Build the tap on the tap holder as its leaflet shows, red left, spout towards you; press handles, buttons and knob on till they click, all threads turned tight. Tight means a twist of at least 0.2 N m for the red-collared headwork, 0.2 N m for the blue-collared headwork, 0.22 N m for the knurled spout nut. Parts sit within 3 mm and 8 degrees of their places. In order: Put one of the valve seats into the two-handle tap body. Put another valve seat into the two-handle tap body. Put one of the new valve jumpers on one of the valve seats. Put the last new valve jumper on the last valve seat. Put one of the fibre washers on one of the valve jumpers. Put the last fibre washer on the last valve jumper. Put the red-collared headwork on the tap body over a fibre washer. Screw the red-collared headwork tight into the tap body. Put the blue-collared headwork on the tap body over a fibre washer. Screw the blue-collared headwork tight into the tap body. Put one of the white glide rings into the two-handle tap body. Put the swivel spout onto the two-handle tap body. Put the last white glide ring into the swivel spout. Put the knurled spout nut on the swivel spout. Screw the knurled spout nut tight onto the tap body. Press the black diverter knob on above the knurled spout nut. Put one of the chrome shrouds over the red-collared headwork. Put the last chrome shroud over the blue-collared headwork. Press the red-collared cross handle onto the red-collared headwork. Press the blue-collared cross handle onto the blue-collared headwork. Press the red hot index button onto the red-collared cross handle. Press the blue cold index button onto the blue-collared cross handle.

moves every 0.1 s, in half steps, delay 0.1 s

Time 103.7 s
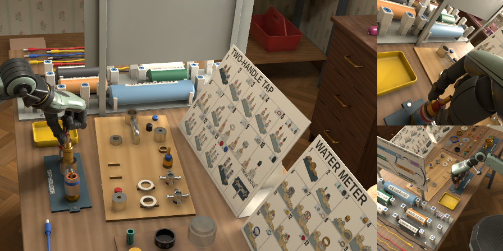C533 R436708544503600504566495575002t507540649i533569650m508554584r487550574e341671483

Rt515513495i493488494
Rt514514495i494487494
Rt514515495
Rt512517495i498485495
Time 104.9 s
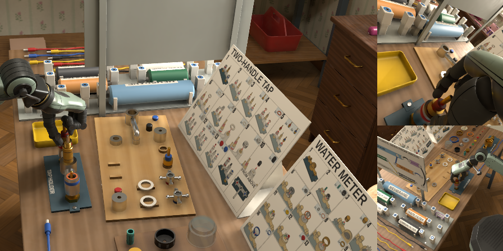C533 R436708544503600504566495575011t507534649i534575650m508554584r487550574e341671483

Rt504512499i498488498
Rt511515498i492485495
Rt514510499
hold
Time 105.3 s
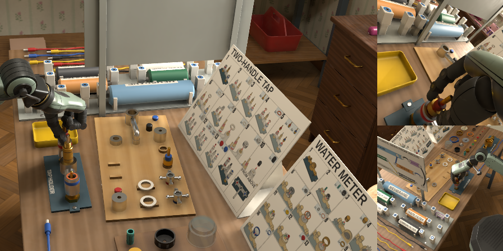C533 R436708544503600504566495575000t505542648i536567650m508554584r487550574e341671483

Rt514509499i494489496
Rt514510498i493489495
Rt515511497i493489495
Rt516512496i493488494
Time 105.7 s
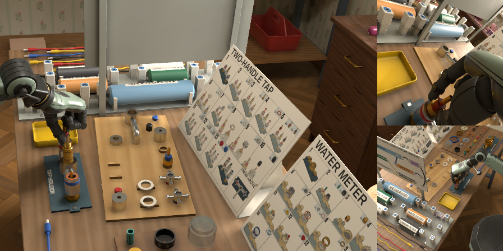C533 R436708544503600504566495575002t507540649i533569650m508554584r487550574e341671483

Rt516513495i494487494
Rt515515495i494486494
hold
Rt505500500i496501500
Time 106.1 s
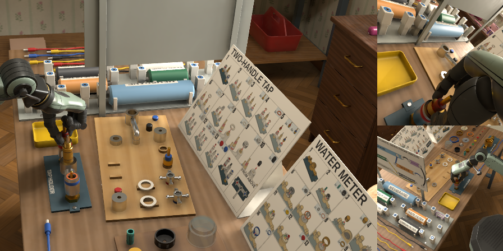C533 R436708544503600504566495575009t515536648i525574650m508554584r487550574e341671483

Rt502498500i498503500
Rt501496500i499505500
Rt498497499i502503499
Rt492500500i508501500
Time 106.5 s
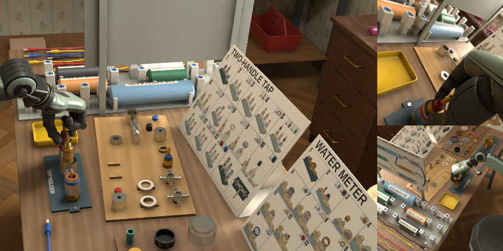C533 R436708544503600504566495575015t519532649i521578650m509554584r487550574e341671483

Rt486504500i513496500
Rt485508500i515493500
Rt490509500i509491500
Rt500511499i501490498
